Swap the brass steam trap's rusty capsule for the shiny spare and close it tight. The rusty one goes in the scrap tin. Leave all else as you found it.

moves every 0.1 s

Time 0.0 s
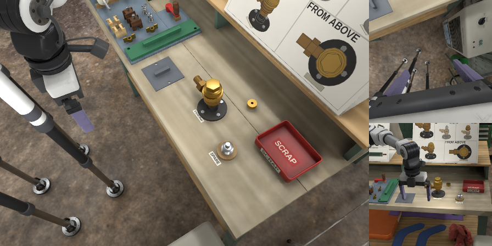C560 R438615328498600495543496410110e456561419

hold
R510500504500504500500
R525500510501510500500
R540500515501516499500
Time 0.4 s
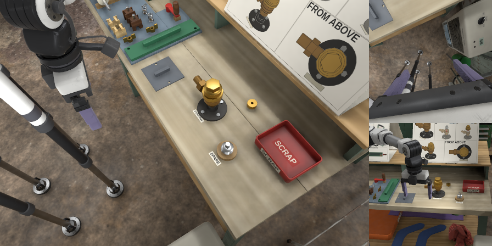C560 R443615330498600496538497407110e456562421

R549499518501520499460
R554499520501522499460
R555499521501522498468
R555500521501522498500
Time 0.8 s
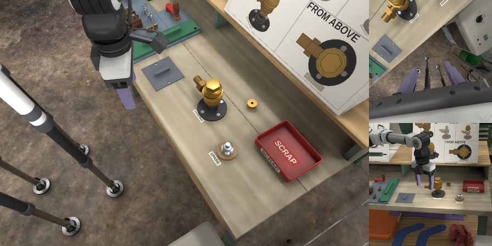C560 R467614338498600497505497400064e455565427

R555500521501522498500
R554500520501522499500
R554499520501522498500
R554499520501522498500
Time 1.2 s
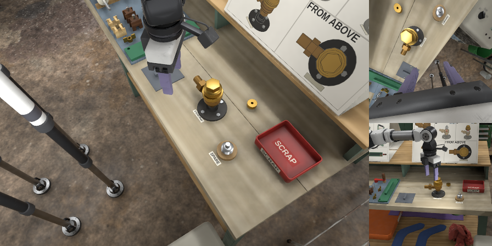C560 R486614345499600499478498402064e455568428

R554499520501522498500
R547499517501519499500
R536499513501515499500
R522499508501510499500
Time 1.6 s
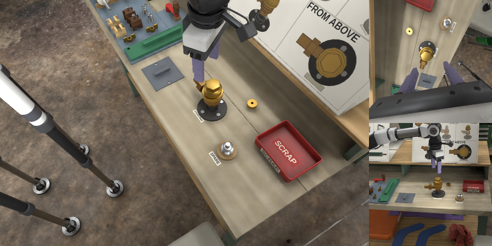C560 R505614351499600500454499411064e456568425

R510500503
hold
hold
hold
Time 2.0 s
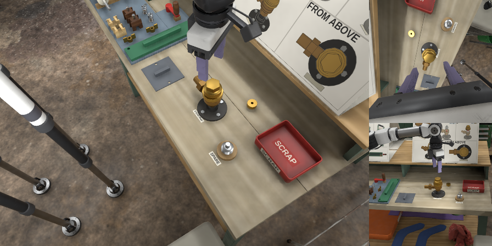C560 R508614352500600500450500413064e456568424

R500502500500500500482
R501514500
R503527501500499500500
R503534502
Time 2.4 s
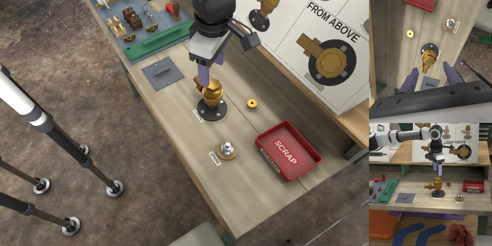C560 R508619352500600500450500413062e456571424

R503532502
R501527501
R500520500
R499512500
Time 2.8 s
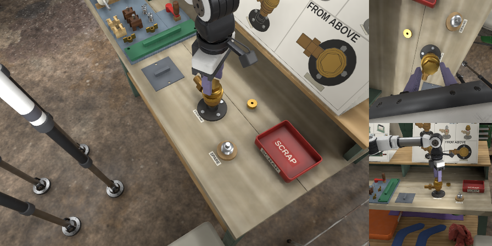C560 R509631353500600501451500413046e457576425

hold
hold
R500499500499500500472
hold
hold
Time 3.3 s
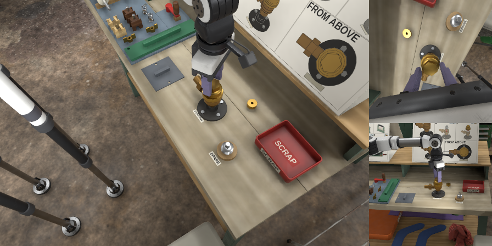C560 R509631353500600500451500413046e457577426

hold
hold
hold
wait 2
R500500499500478500500
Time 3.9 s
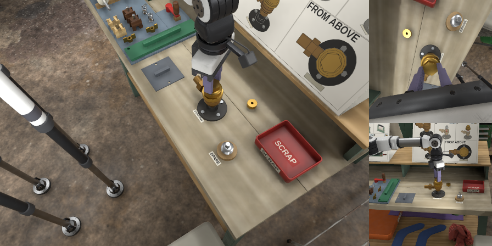C560 R509631353500600500451500413032e457577426

R500500499500455500500
R500500499500442500500e500502500
R500500500500442500500
R500500500500442500500
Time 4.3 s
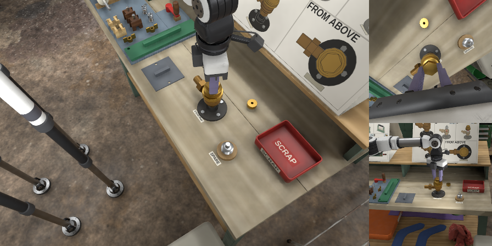C560 R509631353500600500518500402032e457577426

R500500500500443500500
R500500500500443500500
R500500500500443500500
R500500501500442500500
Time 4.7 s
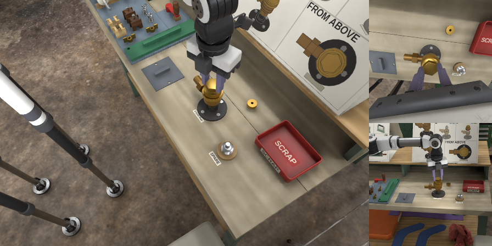C560 R509631353500600500583500444032e457576425

R500500501500442500500
R500500501500443500500
R499500501499443500500
R499500501499443500500
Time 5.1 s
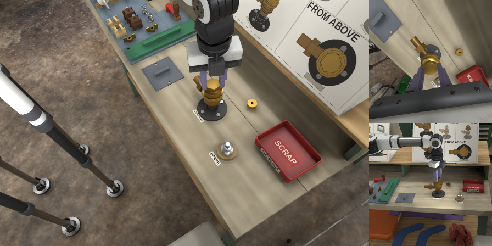C560 R509631353500600500598500521032e457575425

R499500501499442500500
R499500501500442501500e500503500
R499500501500443501500
R498500501499443501500
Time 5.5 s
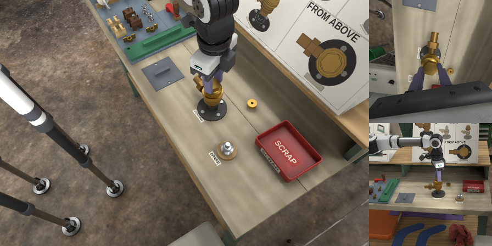C560 R509631353500600500552499585032e457575425

R498500501499443500500
R498500500499443501500
R498500500499443501500
R498500500499442501500
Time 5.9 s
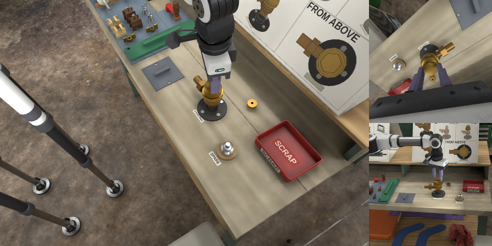C560 R509631353501600500475500597032e457574425

R498500500499442501500
R498500500499443500500
R498500499499443500500
R499500499499443500500
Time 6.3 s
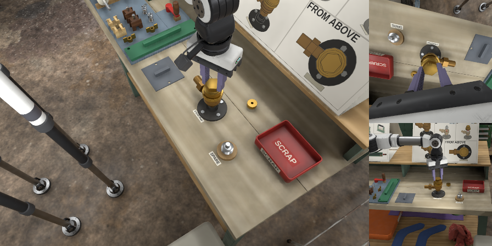C560 R509631353500600501413500549032e456573425

R499500499499447500500
R499500499499465500500
R499500499499485500514
hold
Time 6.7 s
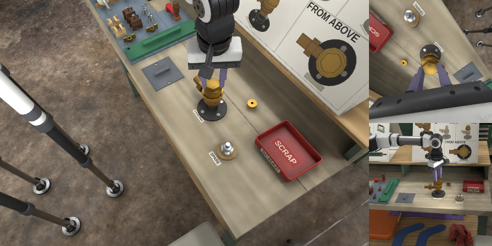C560 R509631353500600501400500499032e456572425

hold
hold
hold
hold
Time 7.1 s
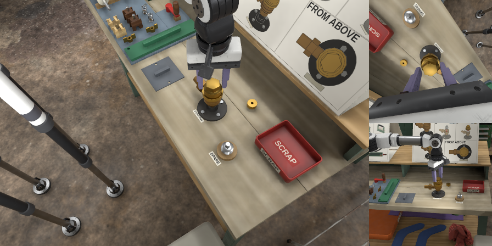C560 R509631353500600500400500499046e456572425

R500500500500504500500
R500500500500523500500
R500500500500543500500
R500500500500555500500
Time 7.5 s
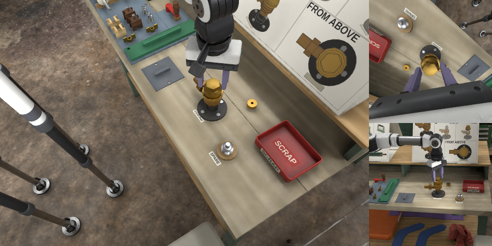C560 R509631353500600500402500520046e456572425

R500500500500557500500
R500500500500557500500
R500500500500557499500e501506500
R500500500500558499500
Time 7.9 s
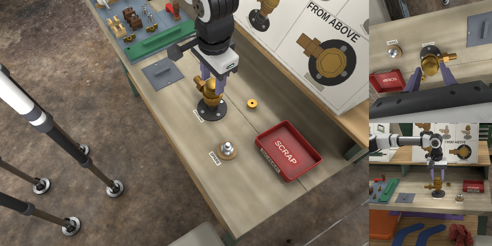C560 R509631353500600500454500589046e456574425

R500500500500558500500
R501500500500557500500
R500500500500557500500
R500500500500557500500
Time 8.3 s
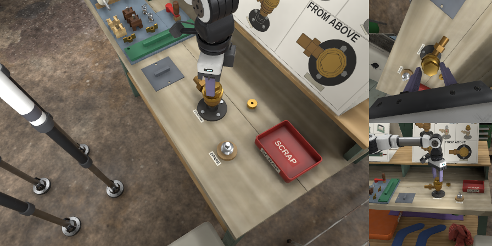C560 R509631353500600500532500595046e457575426

R500500500500557500500
R500500500500557500500
R500500500500558500500
R500500500500558500500
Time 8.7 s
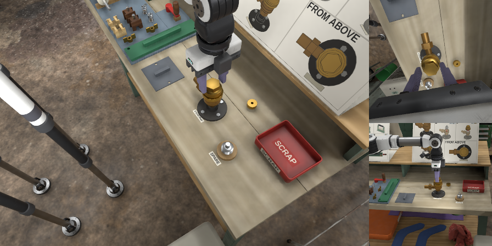C560 R509631353500600500591500542046e457575426

R500500500500557500500
R500500500500557500500
R500500500500557499500
R500501500500557499500
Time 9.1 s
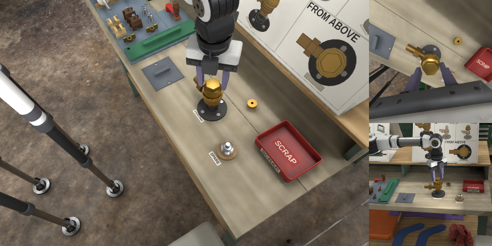C560 R509631353500600500596500473046e457576426

R500501500500557500500
R500500500501557500500e501504498
R500500500501558500500
R500500500500558500500
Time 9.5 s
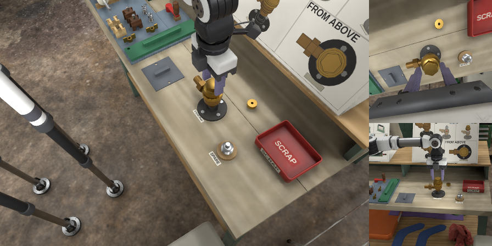C560 R509631353500600500548500412046e457577426

R500499500500557500500
R500499500500557500500
R500500500500554500500
R500500500500535500500
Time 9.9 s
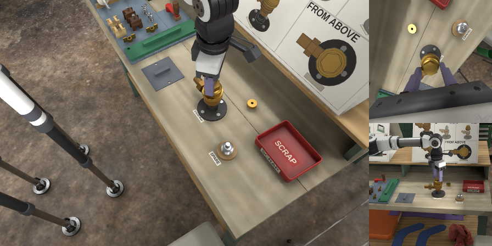C560 R509631353500600500461500408046e457577426

R500500500500514500500
hold
hold
R500500500500500500472
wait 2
